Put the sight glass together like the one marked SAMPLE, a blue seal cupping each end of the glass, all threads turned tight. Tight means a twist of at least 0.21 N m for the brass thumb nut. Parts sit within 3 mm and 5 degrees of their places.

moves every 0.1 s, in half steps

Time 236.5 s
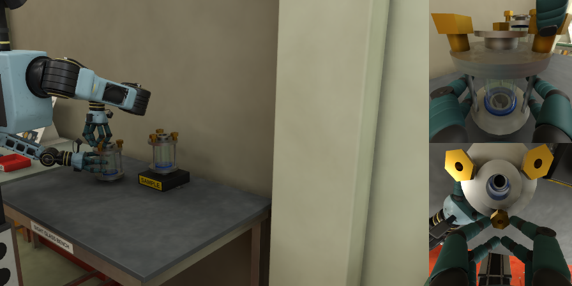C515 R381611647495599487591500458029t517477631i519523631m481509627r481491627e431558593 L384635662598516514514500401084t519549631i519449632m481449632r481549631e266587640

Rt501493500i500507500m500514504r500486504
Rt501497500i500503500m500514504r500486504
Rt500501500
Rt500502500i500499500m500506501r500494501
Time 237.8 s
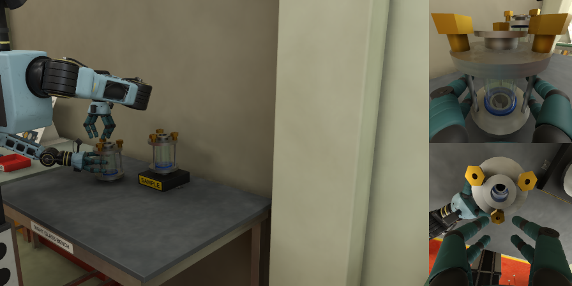C515 R385601651496599490597502475036t518474631i519527631m481526631r481474631e432553594 L384635662598516514514500401084t519549631i519449632m481449632r481549631e266587640

R587486572519402500500
R587514572520400498500
R569534554517420497500
R545546533512448497500
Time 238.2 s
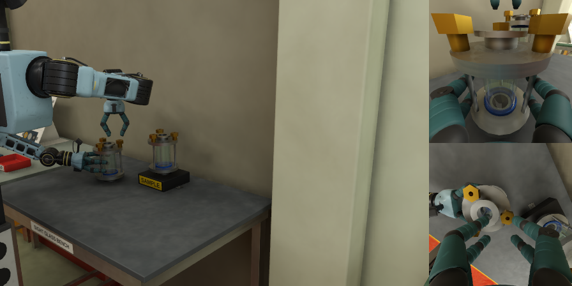C515 R398603662499600498597502526036t518474631i519527631m481526631r481474631e434549594 L384635662598516514514500401084t519549631i519449632m481449632r481549631e266587640

R523548515506474499500
R509542504503488498500
R502530499
hold
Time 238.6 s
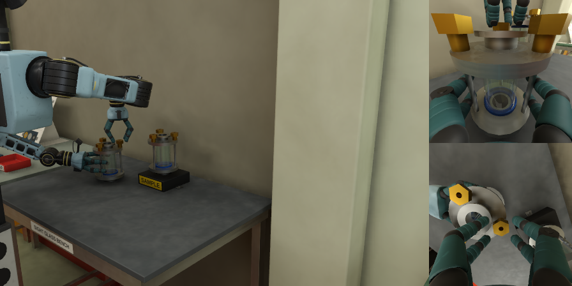C515 R400610663500600500594500533036t518474631i519527631m481526631r481474631e433552594 L384635662598516514514500401084t519549631i519449632m481449632r481549631e266587639

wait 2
Li499530500m499530500r499475500
hold
Rt500505500i500495500m500495500r500504500
R501500497
